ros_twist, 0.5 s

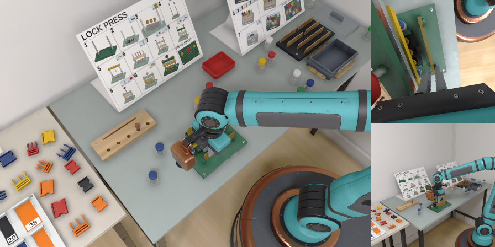R 459 95 84, 0 0 -100, -93 36 0, 12. Camera 304 525 949, 26 -47 -84, -88 -48 0

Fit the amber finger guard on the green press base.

twist: {linear: {x: -0.078, y: 0.029, z: 0.200}, angular: {x: 0.00, y: 0.00, z: 0.00}}
gripper: {position: 0.049}
